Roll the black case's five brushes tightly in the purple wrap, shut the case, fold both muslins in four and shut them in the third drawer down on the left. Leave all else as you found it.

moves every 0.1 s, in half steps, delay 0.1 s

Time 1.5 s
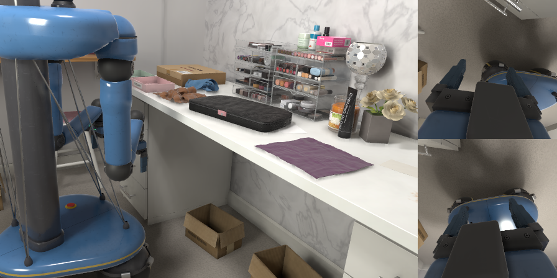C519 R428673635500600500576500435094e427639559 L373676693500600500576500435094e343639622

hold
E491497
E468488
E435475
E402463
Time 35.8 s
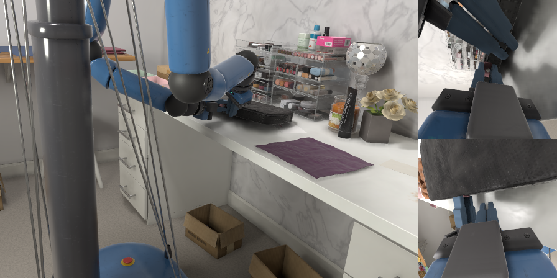C519 R524583561491582557561550439006e492539457 L520580578569514571490599490017e408536542

hold
R501498503
R501498506
R502500508
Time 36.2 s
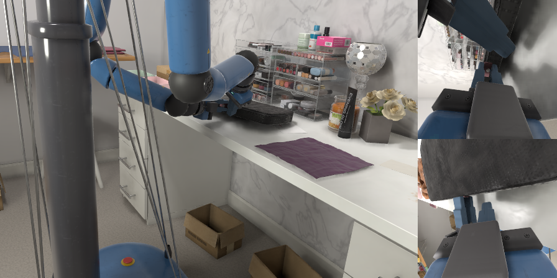C519 R525583562491582557561550439000e492539458 L520580578569514571490599490017e408536542

R502500508
R502498508
R502498508502500501500
R502500508
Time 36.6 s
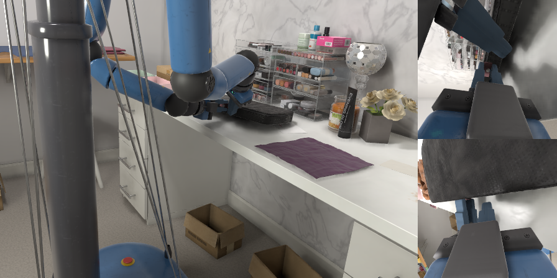C519 R525583564491582557561550439000e493539459 L520580578569514571490599490017e408536542

R502500508
R505498508
R506498506
R506500506
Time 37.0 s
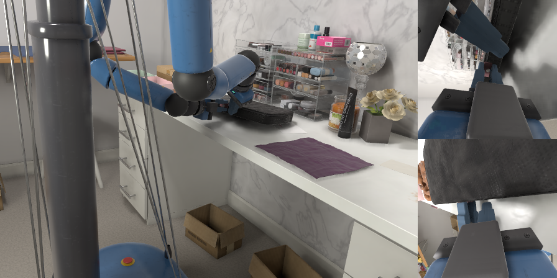C519 R526583565490581558561550439000e494538461 L520580578569514571490599490017e408536542

R506500506
R506500506
R506500506
R507498507501500498500
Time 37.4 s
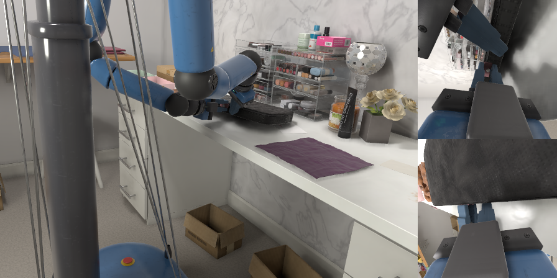C519 R527583566490581557561550439000e495538462 L520580578569514571490599490017e408536542

R507498507
hold
hold
hold
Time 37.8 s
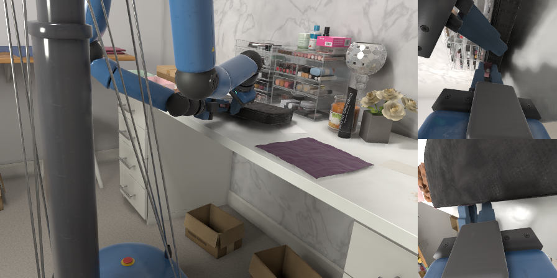C519 R528584567490581557562550439000e495538463 L520580578569515571490599489017e408537542

R507498504
R507498507
hold
R506498506
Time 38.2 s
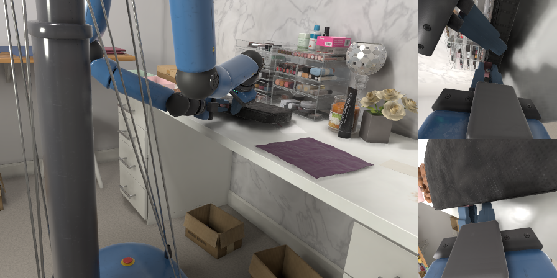C519 R528583568490581557562550439000e496538464 L520580578569514571491599489017e408537542

R504500505
R505504503
R503506502
R503506502
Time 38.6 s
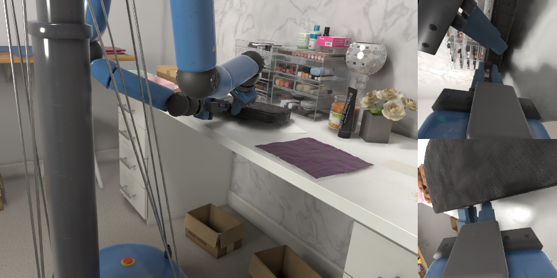C519 R529584568490581557562550439000e496538464 L520580578569514571491599489017e408537542

R501506503
R501506503
R503506502
R503504502
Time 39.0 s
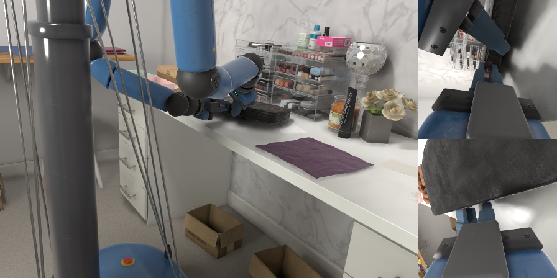C519 R529586568490581558562550439000e496538464 L520580578569514571491599489017e408537542

R502502501
hold
hold
R496488495
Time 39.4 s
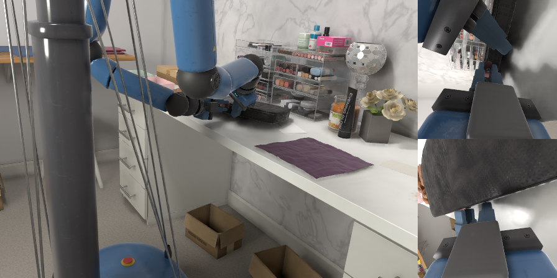C519 R529586568490581558562550439000e496538464 L520580578569514571491599489017e408536542

R492476490498500499540
R490470489490500496540
R492466490483498494540
R494464494479498492540
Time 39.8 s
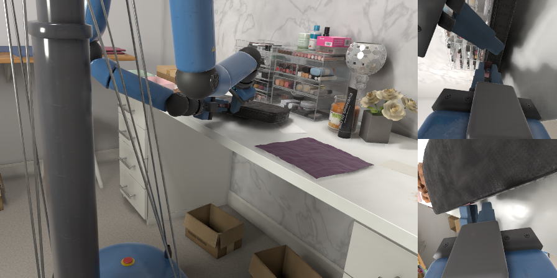C519 R527581567492584554563546437000e496538464 L520580578569514571491599489017e408536542

R495464492479498492540
R495464492479496492540
R495466492478498494540
R495464492479498492540
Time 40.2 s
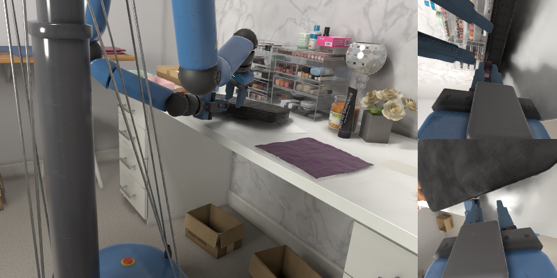C519 R526573565497592539567531432049e497537469 L520580578569514571491599489017e408536542

R494466494479498492528
R485480505483498494500
R479494515484498495500
R475500517484498495500
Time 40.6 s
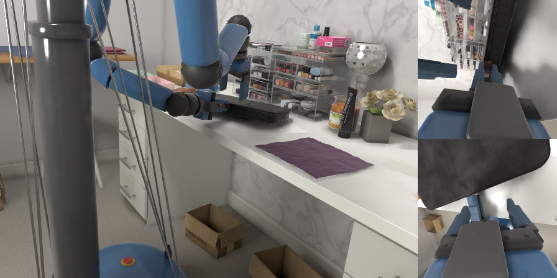C519 R524568565501597526569518430084e498534477 L520580578569514571491599489017e408536542

R474500519487498494500
R474500519487498494500
R474500519486498496500
R474500519486498496500
